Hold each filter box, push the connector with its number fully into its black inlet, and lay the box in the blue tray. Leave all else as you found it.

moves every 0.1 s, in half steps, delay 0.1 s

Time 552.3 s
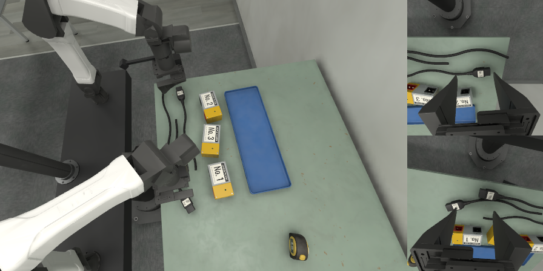C568 R462650270499600508492492599075 L453650363500600500486500599075

hold
R506500492502496500500 L504500510502502498500
R518498482504492498500 L512498528504506496500
R536496462506482496500 L520496554508510494500
R556494440508472492500 L526494582512516492500
R576494416510460490500 L531492610516522488500
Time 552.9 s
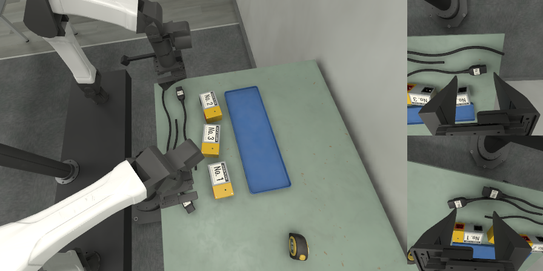C568 R466650266501600503479498598075 L455650369502600503490497599075

R595494399510452488500 L537490634520528486500
R605490385512446488500 L541488650522530486500
R607488381512444488500 L543488656524532486500
R599492385512446488500 L539488650524530488500
R587498392510450490500 L531490638522528488500
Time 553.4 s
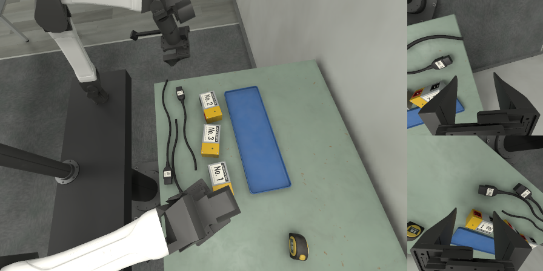C568 R487648244507599512445493583075 L462648398513598517510482598075

R569500410508460492500 L523490612518522490500
R548500434506472494500 L516492584512516494500
R528500458504484496500 L510494552508510496500
R514500480504492498500 L506498528
R506500492502496500500
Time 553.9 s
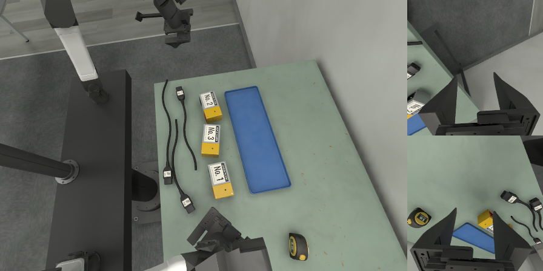C568 R499648229508598519426493567075 L466646417521594525521471593075

hold
hold
R498504506500506498500 L508502492500506500500
R494506514498518496481 L516506474498514504500
R484512522496538492500 L526516448496526508500
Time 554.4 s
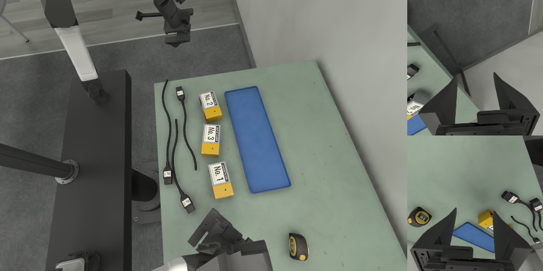C568 R499648228509598519426494567075 L466646418521594525523470593075

R474516536492558488500 L540524416494540514500
R466522548492580482500 L557530388494554518500
R460528560492598478500 L571534366494566522500
R458534562494608474500 L577538352494572524500
R458538562494612474500 L577538342494576526500
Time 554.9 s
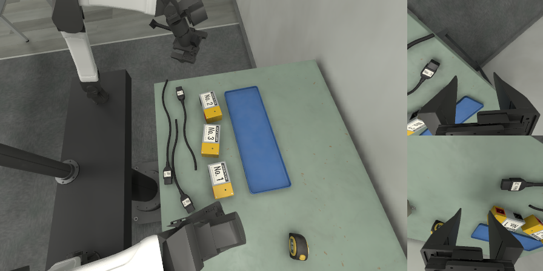C568 R493653238526596504471504596056 L478652397517598514557479579075

R456538558492610474500 L573542340494576526500
R452538554490608476500 L573544338494578528500
R454534554490602476500 L565544348494572526500
R458530554492600474500 L555542360494566524500
R462530548492590476500 L537538386494552520500
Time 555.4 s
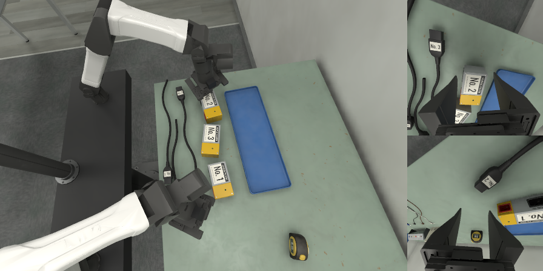C568 R483661250535590473550507586056 L494660365504600503593495537075

R466526540492578478500 L524532416496538514500
R474520530494562482500 L514522446498524510500
R482514522494544486500
R490508514496528490500
hold
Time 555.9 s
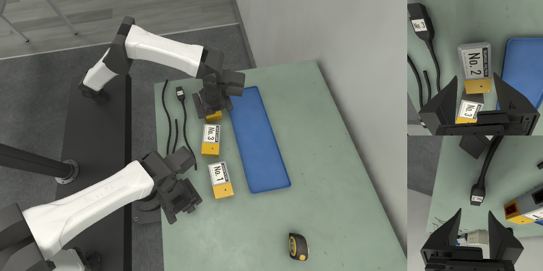C568 R476666257528584453586500552056 L499664351496600501599504516075

hold
R500502502
hold
R500508500 L502512500500502500500
R500518500 L502522502
R498534502500500502500 L500540506
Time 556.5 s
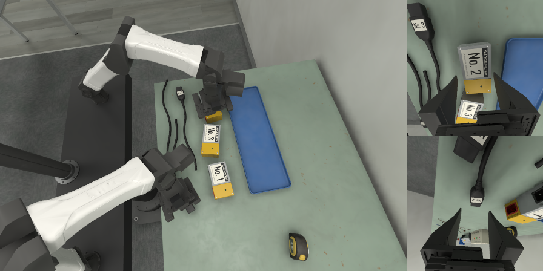C568 R476666258527583452588499548056 L499664351496600501599504516075

R498548500 L498552506502500502500
R496556502 L498560506
R496556502 L500562508502500500500
R496548500 L500554508
R496536500500500500460 L498540506502500500460
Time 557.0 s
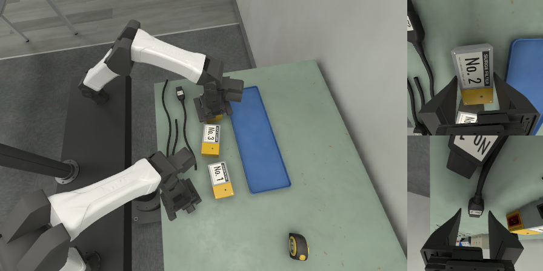C568 R476674258527584452588499548056 L500673351496600501599503515075

R498522500500500500460 L498526504502500502460
R498512500500500500460 L500516506500500502460
R496510500500500502490 L498516504500500502490
R496510498500500502490 L498516504502500502490
R496508502500500502490 L502498506502500498490
L508468508502500494500
R500496502500500500500 L512436504502498492500
R504480506 L516404498500496490500
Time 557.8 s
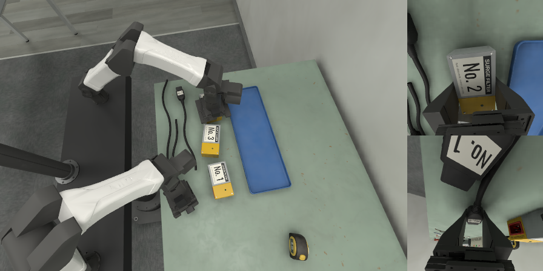C568 R476679258527584452588499548032 L500677352497600502599503515065

R508456508502500500500 L528376488494490484500
R510430508506500500500 L536358476484482474500
R506402508514498500500 L550352456474472464500
R502382504524498502500 L562358432462462456500
R496366500540496506500 L570364414450456452500
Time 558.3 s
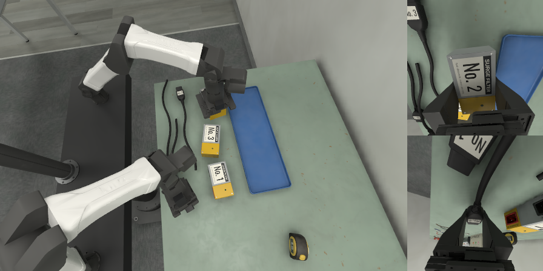C568 R476670259526585454588499548032 L503661347503600494597498524065

R490358498558494510500 L569364394438454454500
R484350498572490510500 L559376374430460462500
R480346496580488510500 L549386358424466470500
R476342496584486510500 L539392344418474476500
R474338494588486511500 L531392336414480480500
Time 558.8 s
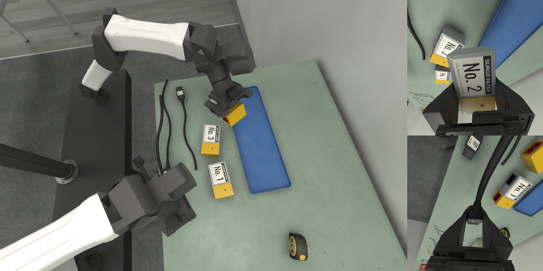C568 R474641258519598493586486549032 L515642326533586461582494557065

R478342492588484507500 L527390332412484479500
R484352488588486503500 L523386330412486479500
R498386482586486492500 L513386332412490481500
R514424474584490480500 L503388332412496483500
R530470468574492468500 L483402334414506488500
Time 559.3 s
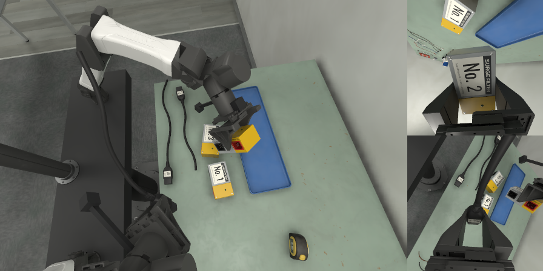C568 R471612255510584554583463542032 L520631292547551428571527565065

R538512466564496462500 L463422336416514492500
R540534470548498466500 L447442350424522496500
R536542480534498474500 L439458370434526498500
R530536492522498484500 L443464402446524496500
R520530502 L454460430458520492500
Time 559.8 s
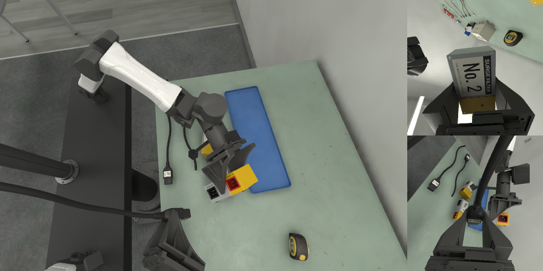C568 R479614249522551583570432523032 L513628261541510410571559539065

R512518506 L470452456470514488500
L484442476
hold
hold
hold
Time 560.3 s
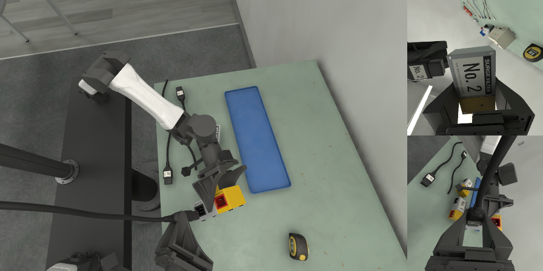C568 R482618249523547585567429521032 L507632251534499406570566525065

hold
R500504508506496498500 L502436498
R504510510506494496500 L504436498486500482500
R508516512506496494500 L502436496
R512518512
R512516510
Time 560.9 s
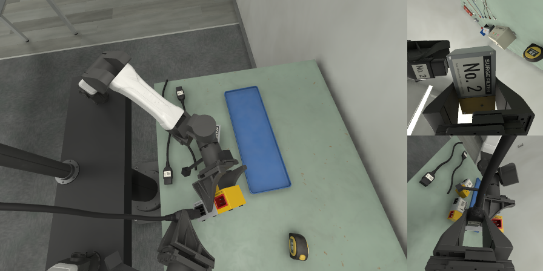C568 R483621250523546586565427521032 L507632251534499406571566524065

R510514508
R506510506504498500500 L502434496486502482500
R504508506 L500430496
R500506508 L500422494484502480500
R496506510500500502500 L502414496482500478500
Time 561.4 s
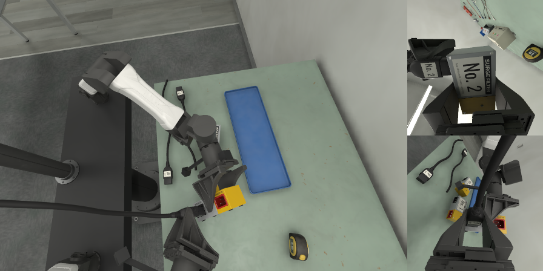C568 R484624251523545586564426521032 L507632251533499406570567524065

R490510512500498504500 L502404494480500476500
R486510512500498506500 L502396492478498474500
R488508510504494512500 L504392492478498474500
R490510508506490520500 L502384490476498472500
R496512504510486526500 L494374486476502472500
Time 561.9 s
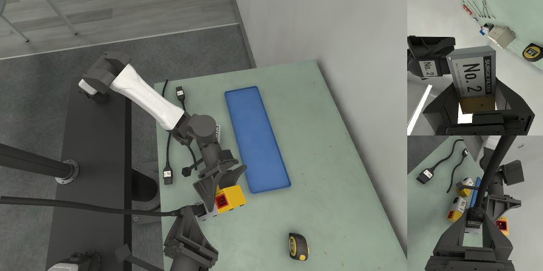C568 R484625252523545586564426521032 L507632251535498406570567525065

R502518498508484530500 L480362482474508470500
R514538492500486524500 L450336472470520466500
R526560486488490514500 L416306462464534462500
R536582482478496504500 L382274451460548456500
R542594480470500496500 L362256443456556452500
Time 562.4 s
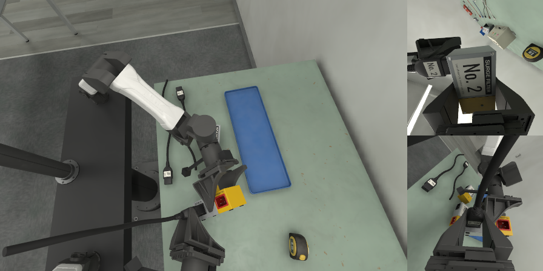C568 R486625251509541591572434523032 L506631251533498406571567523065

R528566488478500494500 L400298453464542460500
R512536494488500496500 L442344466472526468500
R512530492490500496500 L452350468474522470500
R510532494 L452348468
hold
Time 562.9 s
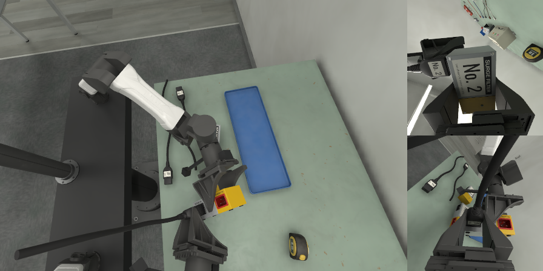C568 R487625251508540591573435522032 L506631251533498406570567523065

hold
hold
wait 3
R516546490482502496500 L434320464466528464500
R524560486476502494500 L414286458460536458500
R534586482466502492500 L376246449454550450500
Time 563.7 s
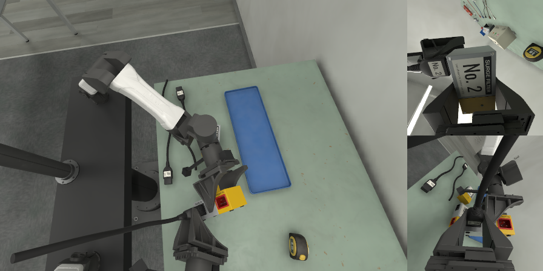C568 R487625251508539591573435522032 L507630250533498406571566523065

R544612476458504488500 L336208441448564442500
R552630468450506488500 L306186439444574436500
R562652464442506484500 L270162439442586430500
R586696444424512480500 L192110438436610414500
R610738425408516475500 L120064442433634398500
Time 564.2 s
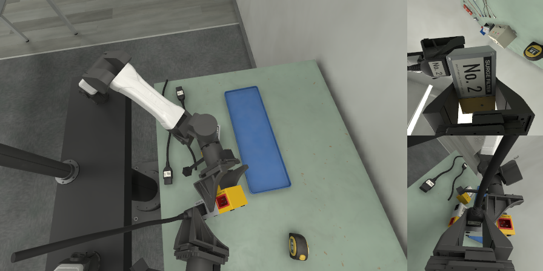C568 R488626251509540591572435522032 L507628250532496405572566521065

R614748425404516473500 L106060444433638396500
R608736427406516473500 L118076446435634398500
R498500498500500500500 L500500500500500500500
R496496496
hold
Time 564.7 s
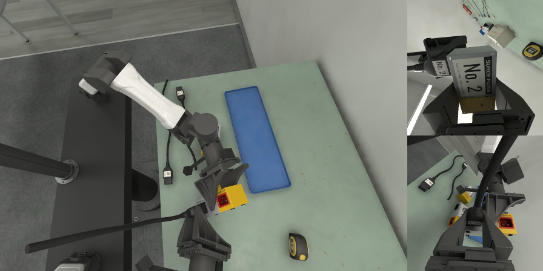C568 R489627252507539592574436522032 L506628251532496405571567521065

hold
hold
L498464498
hold
hold
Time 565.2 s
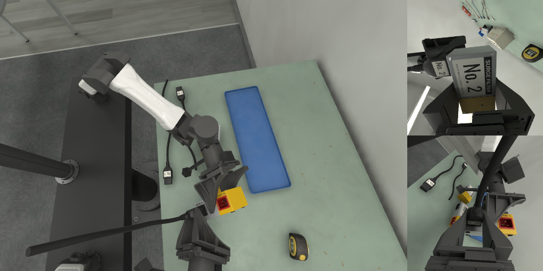C568 R489626251508539592574436521032 L507632250534501406569567526065

hold
hold
hold
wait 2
R500496502500500498500 L514478510490496494500
R496486504504500498500 L528490520492490494500
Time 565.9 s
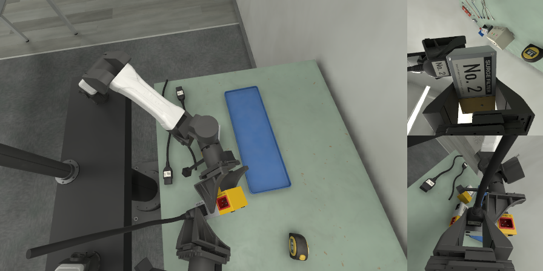C568 R489626251508539592574436521032 L508632251534501406569568526065

R502500502500500496500 L508452504488498488500
R508514498492500494515 L486410490480508482500
R510518496 L482406488478510482500
L488408492
L494416494
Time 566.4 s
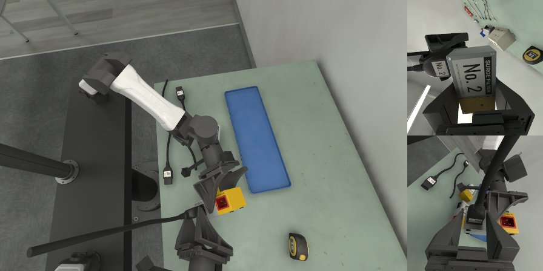C568 R489628251509542591573436522047 L506631250532499405569569523065

L496418494484502480500
R502502494
R500496484
R494488474 L498418496
R490480464
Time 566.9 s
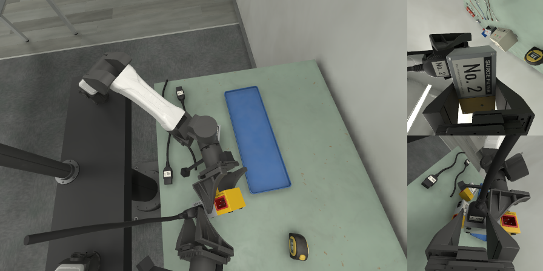C568 R489628250509542590573436523047 L506631250532499405569569522065

R488476458
R488474458
R490478464
R492484474
R494492484
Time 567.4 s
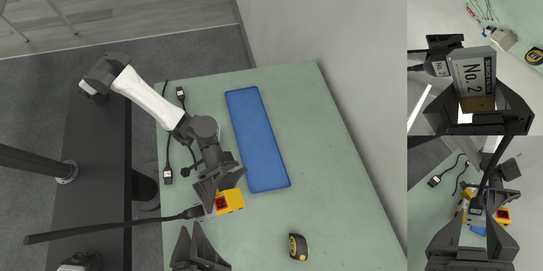C568 R487623242509542590573436523047 L506631250532499405569569522065

hold
hold
hold
R510510498492502506500 L496414510490502476500
R520522500484504514528 L496414528498504470500
